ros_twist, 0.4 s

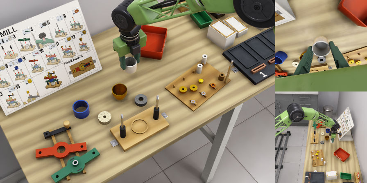R 1043 -73 80, 0 0 -100, -46 -89 0, 50. Base. Camera 576 704 1099, 30 -53 -79, -87 -50 1

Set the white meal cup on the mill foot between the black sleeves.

twist: {linear: {x: -0.125, y: 0.156, z: 0.047}, angular: {x: 0.00, y: 0.00, z: 0.00}}
gripper: {position: 0.046}
cmd_vel: {linear: {x: 0.000, y: 0.000}, angular: {z: 0.000}}
